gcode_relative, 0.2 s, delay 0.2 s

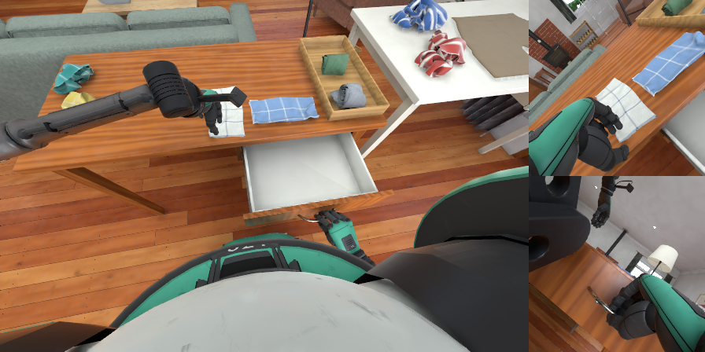R 203 -227 682, 71 18 -68, 65 19 74, 0, tips 18 38 124, 22 53 126, 5 50 124, -12 47 121, -26 49 109. L 474 54 882, 0 -1 -100, -99 17 0, 26, tips 15 -26 124, 21 -67 125, 4 -67 125, -13 -68 122, -27 -70 110. Base. Head -10 58. Camera 119 -12 1273, 41 -9 -91, -17 -98 2

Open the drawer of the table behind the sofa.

T1 G91 G1 X-5.4 Y0.2 Z0.9
